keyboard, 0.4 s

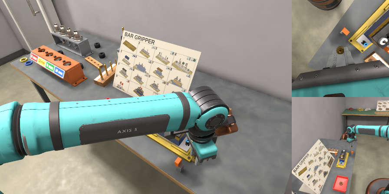R 111 564 314, 0 100 0, -24 0 97, 24. Camera 666, -6 68 73, 100 9 0

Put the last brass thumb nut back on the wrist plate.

> a8 r27 w27 q41 x24
